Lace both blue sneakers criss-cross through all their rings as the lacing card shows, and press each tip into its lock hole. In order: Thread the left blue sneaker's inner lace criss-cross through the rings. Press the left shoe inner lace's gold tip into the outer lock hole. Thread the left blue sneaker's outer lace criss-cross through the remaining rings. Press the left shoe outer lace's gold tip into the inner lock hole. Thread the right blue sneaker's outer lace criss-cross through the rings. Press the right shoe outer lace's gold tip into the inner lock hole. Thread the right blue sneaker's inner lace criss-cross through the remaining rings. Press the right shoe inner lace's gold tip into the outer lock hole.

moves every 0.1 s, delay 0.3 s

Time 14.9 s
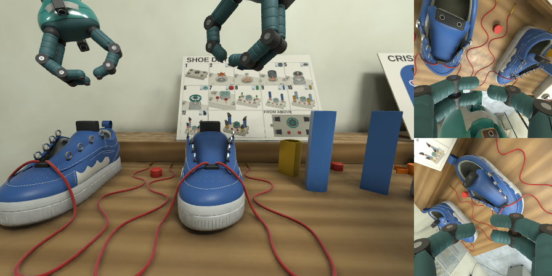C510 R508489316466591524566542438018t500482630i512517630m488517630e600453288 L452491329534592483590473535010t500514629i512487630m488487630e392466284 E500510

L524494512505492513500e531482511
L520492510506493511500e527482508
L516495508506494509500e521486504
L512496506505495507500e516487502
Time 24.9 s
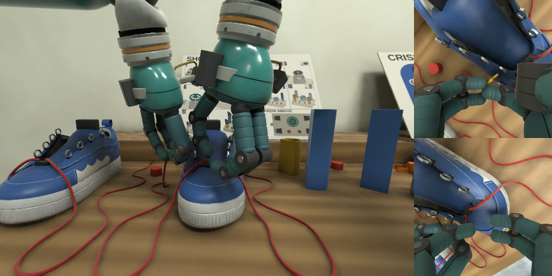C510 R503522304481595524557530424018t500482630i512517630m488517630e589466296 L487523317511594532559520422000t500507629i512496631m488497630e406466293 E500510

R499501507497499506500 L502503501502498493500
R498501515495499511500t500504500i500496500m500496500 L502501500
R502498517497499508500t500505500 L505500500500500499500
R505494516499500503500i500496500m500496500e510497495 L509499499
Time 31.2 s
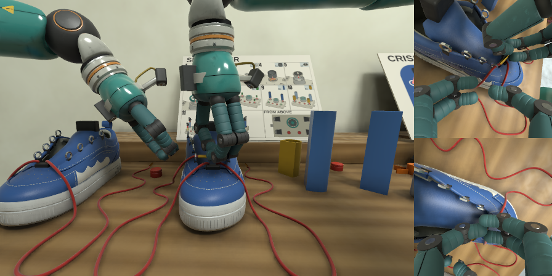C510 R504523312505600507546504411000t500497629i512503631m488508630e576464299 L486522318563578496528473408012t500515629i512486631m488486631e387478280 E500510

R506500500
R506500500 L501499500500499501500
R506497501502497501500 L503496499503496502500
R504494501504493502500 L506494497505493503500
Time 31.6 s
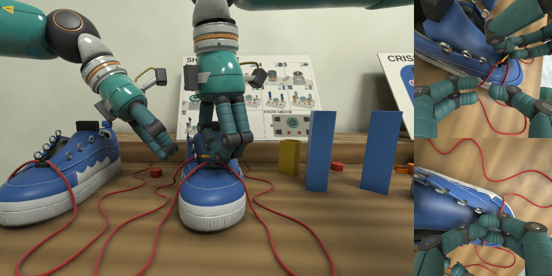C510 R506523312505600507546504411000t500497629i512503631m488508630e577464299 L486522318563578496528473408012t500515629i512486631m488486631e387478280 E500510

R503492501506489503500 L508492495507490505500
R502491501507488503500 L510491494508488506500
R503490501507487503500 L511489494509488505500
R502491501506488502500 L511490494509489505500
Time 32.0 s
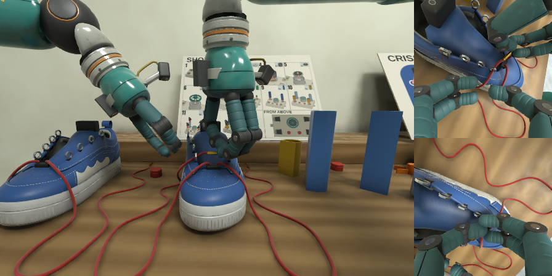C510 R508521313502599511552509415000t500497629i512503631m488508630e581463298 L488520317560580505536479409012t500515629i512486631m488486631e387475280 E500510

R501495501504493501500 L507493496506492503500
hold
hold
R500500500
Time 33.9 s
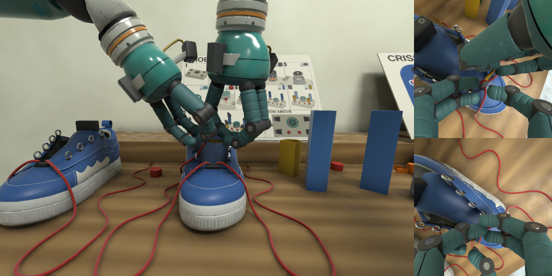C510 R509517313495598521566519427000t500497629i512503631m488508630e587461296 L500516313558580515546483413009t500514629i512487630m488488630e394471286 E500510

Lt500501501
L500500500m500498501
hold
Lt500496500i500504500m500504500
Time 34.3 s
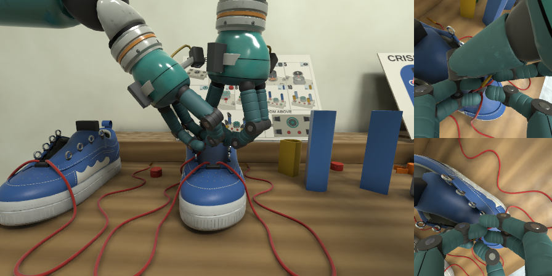C510 R509517313495598521566519427000t500497629i512503631m488508630e587461296 L502517313559580514545482413005t500511628i512490630m488490630e396472287 E500510

Lt500495500i500505500m500505500
Lt500495500i500505500m500505500
Lt500496500i500505500m500505500
Lt500496500i500505500m500505500
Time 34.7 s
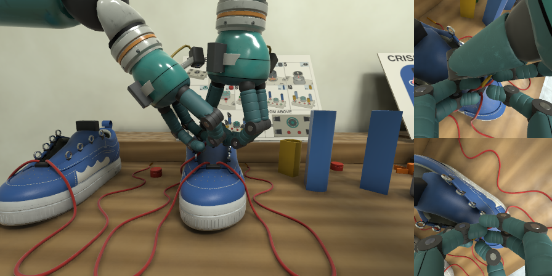C510 R509517313495598521566519427000t500497629i512503631m488508630e587461296 L502517313559580514545482413006t500512629i512489631m488489631e396472287 E500510

Lt500501500i500501500m500505500
Lt500499499i500502499m500501500
Lt500497498i500504498m500502499
Lt500494497i500505497m500502498
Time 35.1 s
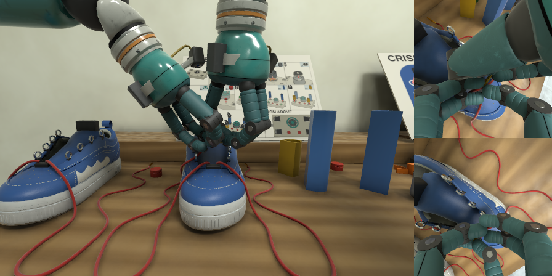C510 R509517313495598521566519427000t500497629i512503631m488508630e587461296 L502517313559580514545482413000t500507630i512494632m488495631e396472287 E500510

Rt500502499i500497498 Lt500495497
Rt500501500i500499500m500499500
Rt500499500i500501500m500501500
Rt500498500i500502500m500503500
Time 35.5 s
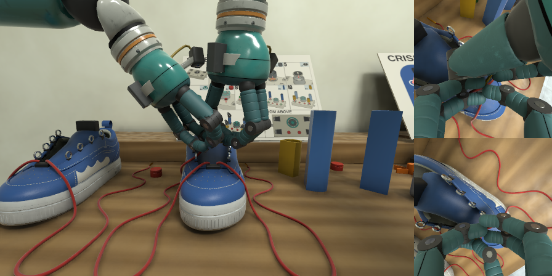C510 R509517313495598521566519427000t500497629i512503631m488508630e587461296 L502517313559580514545482413000t500507630i512495631m488497631e396472287 E500510

Rt500496500i500503500m500504500
Rt500495500i500504499m500505500
Rt500493500i500507499m500506500
Rm500504500 Lt500497498
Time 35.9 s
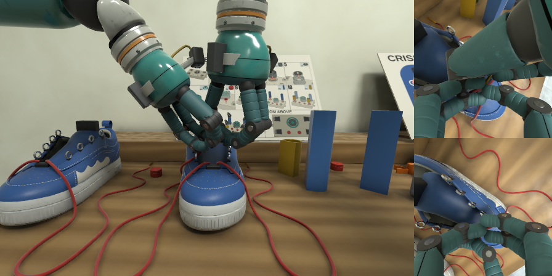C510 R509517313495598521566519427000t500496629i512505632m488509630e587461296 L502517313559580514545482413000t500507630i512495631m488498630e396472287 E500510

Rm500500501 Li500503499
Rm500497500
Rt500495500i500505500m500501500 L499500500
R503500500500500501500t500494501i500505500m500503500 L494500501
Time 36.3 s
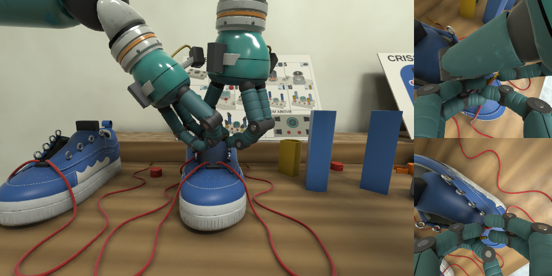C510 R509517313495598521566519427007t500489629i512510631m488515630e587461296 L502517313559580514545482413000t500506629i512496631m488498630e396472287 E500510

R507499500502500502500 L491500503500500502500
R510499503506502505500e518497492 L494498505501500507500t500498499i500502499m500501500
R511500505510503508500t500499500 L500496507501500513500
R512501506512504509500 L504495508501500515500
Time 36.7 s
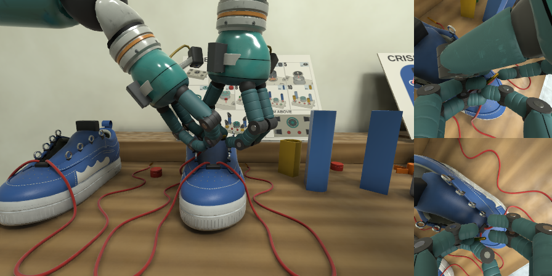C510 R509517313495598521566519427013t500484629i512515631m488515631e587461296 L501517313559580514545482413000t500506629i512496631m488498630e395472287 E500510

R512500507513504510500 L504496508501500515500
R511500507513504510500 L503496507501501515500
R511500506513504510500 L504495507501501516500
R512500506513505510500 L504495507502500516500
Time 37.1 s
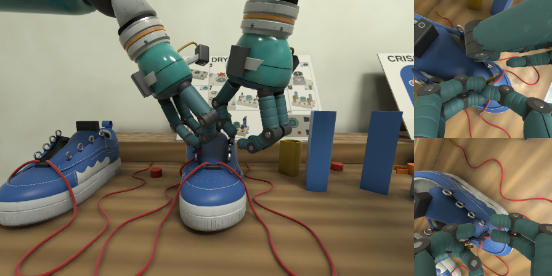C510 R514517316486593534560535428018t500482630i512517631m488517631e597462291 L500516316546588515547490413000t500506630i512496631m488497630e401468290 E500510

R511501507512504509500 L504496508502500515500
R506505506509503507500 L503501507501500511500
R502508506506502505500 L501506507500500507500
R498511506503501502500 L500511507
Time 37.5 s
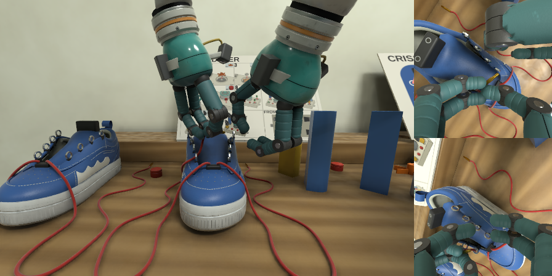C510 R519517319476581553548557434018t500482630i512517631m488517631e608465285 L501514319524596516548503412000t500506630i512496631m488497630e414461296 E500510

R496512505 L500512506
R496509503 L500509502
L500503500501500500500
hold
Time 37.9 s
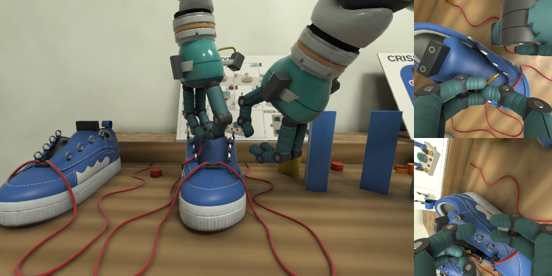C510 R520520322471574561541567439018t500482630i512517631m488517631e611470283 L502516322513598517547509412000t500506630i512496631m488497630e421460298 E500510

hold
L501500500499495503500e508492501
Re500497500 L502500499498490507500
L502501499497488509500
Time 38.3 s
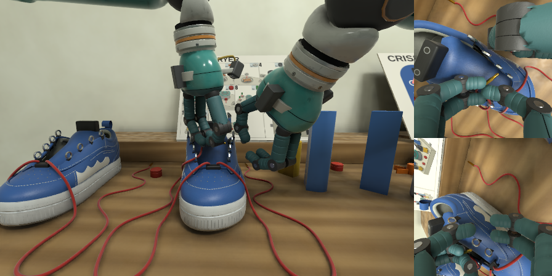C510 R519522323472574561542567439018t500482630i512517631m488517631e610472284 L502519323513598517547509412000t500506630i512496631m488497630e421461298 E500510

L502501499497487509500
L502501499497487509500
R500500500501499501500 L502500499498489508500
R500500500502493504500 L501501499499494505500
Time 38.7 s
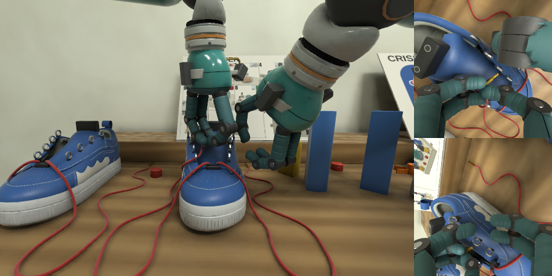C510 R519522323472574562542567439018t500482630i512517631m488517631e610471284 L502519322503599516557511418000t500506630i512496631m488497630e427458299 E500510

R499500500503487507500
R498500500504485509500
R497500500504486509500t500505500i500496500m500496500
R495498500503491506500i500495500m500495500 L503501500
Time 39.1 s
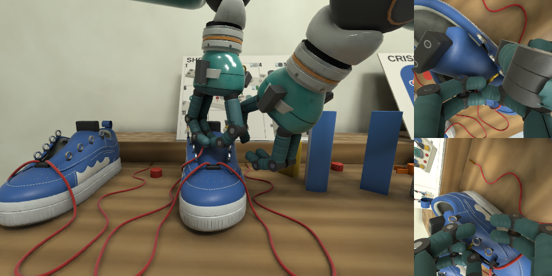C510 R519522323467572561543569441018t500482630i512517631m488517631e612472282 L502519322490599512567515427000t500506630i512496631m488497630e436457300 E500510

R493496499t500505500i500495500m500495500 L507502499
R493499499t500501499i500499499m500499499 L508502499500499500500
R494501500t500503498i500497498m500497498 L508501499
R495502501499500500500t500499500i500499500m500499500 L507501499
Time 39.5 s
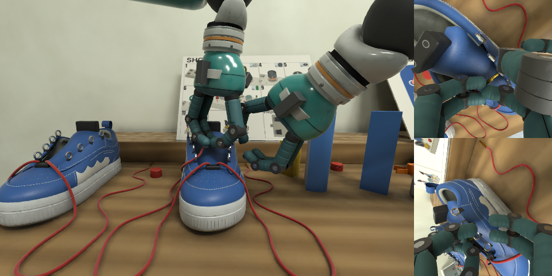C510 R517521323448564557544577453012t500485630i512514631m488514631e620473275 L503519322490599512567515427000t500506630i512496631m488497630e436457300 E500510

R495502502t500502499i500497499m500497499 L504501500
Rt500504497i500495498m500495498
Rt500501500i500499500m500499500
Rt500499502i500501502m500502502
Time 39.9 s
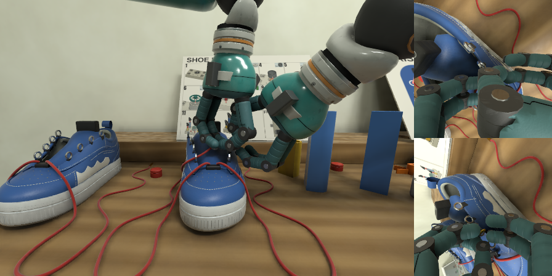C510 R514521322448564556544577454006t500488628i512511630m488511630e618474277 L506520321490599512568515428000t500506630i512496631m488497630e440458300 E500510

Ri500503502m500503502
Rt500503501i500497501m500497501
Rt500505500i500495500m500495500
Rt500505500m500495500
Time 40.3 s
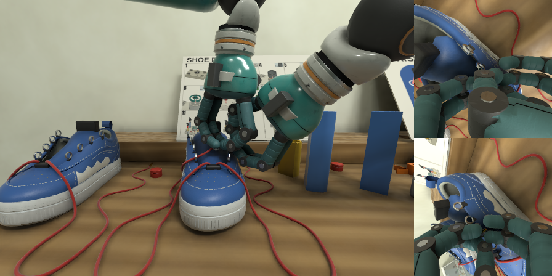C510 R513522323448564556544577453003t500489628i512509630m488509630e617475278 L507520321490599512568515428000t500506630i512496631m488497630e440458300 E500510

Rt500500499i500499499m500499499
Rt500501499i500499499m500498499
Rt500502498i500499499m500497498
Ri500499499
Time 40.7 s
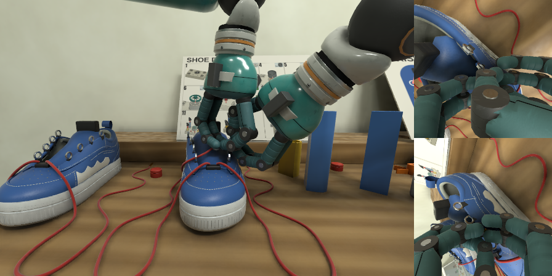C510 R513522323448564556544577453000t500493629i512506631m488507631e617475277 L507520321490599512568515428000t500506630i512496631m488497630e440458300 E500510

Ri500498499m500496498
hold
Rt500502499
hold
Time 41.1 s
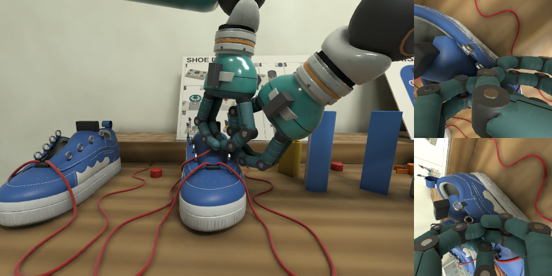C510 R513522323448564556544577453000t500493629i512505630m488507631e617475277 L507520321490599512568515428000t500506630i512496631m488497630e440458300 E500510

R499500500
Rt500502499
hold
hold
